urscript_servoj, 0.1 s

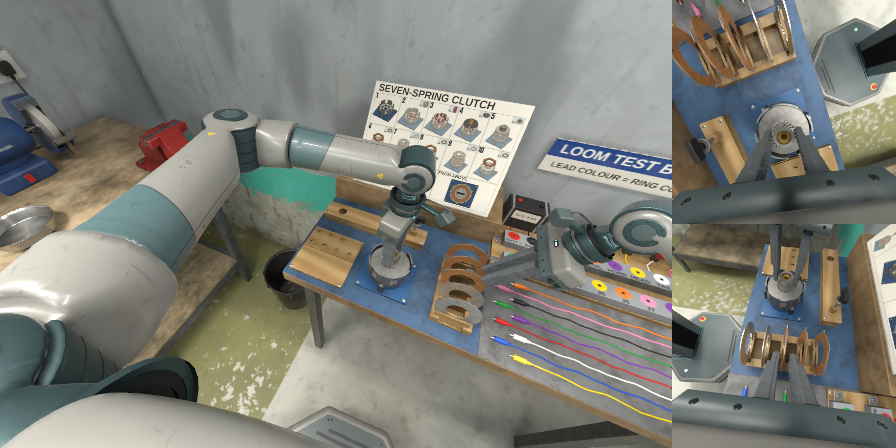R joints 82 57 -92 114 -82 57 -33, 549 -187 117, 4 50 -87, 100 -9 0, 18. L joints 84 21 -93 105 -97 87 -22, 548 32 90, 0 1 -100, -96 28 0, 42. Torso joints 717. Base. Camera 131 26 633, 63 24 -74, 35 -94 0
servoj([1.4268, 0.9945, -1.6069, 1.9959, -1.4367, 1.0013, -0.5696]) # right
rq_move(219) # right
servoj([1.4611, 0.3664, -1.6263, 1.8339, -1.6978, 1.5103, -0.3838]) # left
rq_move(172) # left
set_torso([0.717])
set_base([0.000, 0.000, 0.0000])

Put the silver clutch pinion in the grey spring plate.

servoj([1.4581, 0.3656, -1.6279, 1.8332, -1.7010, 1.5083, -0.3836]) # left
rq_move(190) # left
set_base([0.000, 0.000, 0.0003])
